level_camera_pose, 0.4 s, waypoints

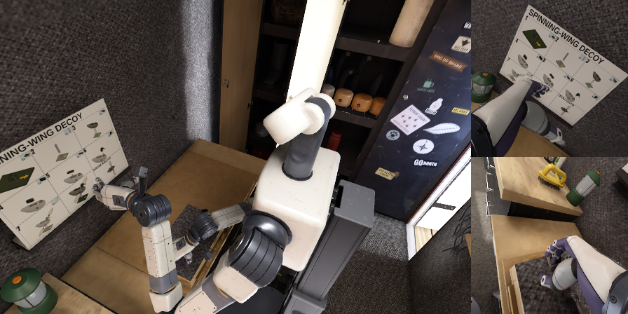R -148 988 503, -1 100 0, -94 -1 -35, 33, tips 15 21 124, 25 74 125, 6 63 122, -10 40 66, -21 39 59. L -328 619 588, -25 36 90, 96 3 26, 96, tips 15 12 123, 21 -106 124, 4 -106 125, -13 -107 122, -28 -104 102. Base. Camera 1841, 4 65 76, 100 -7 0
R463747376499600500406499465033t500500500i500500500m500500500r500500500l500500500 L418655397475536590596503526096t500500500i500500500m500500500r500500500l500500500 B500500500

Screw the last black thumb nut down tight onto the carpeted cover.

R460748371500600500407500464041i498498500m502519506 L417655397475536590596503526096
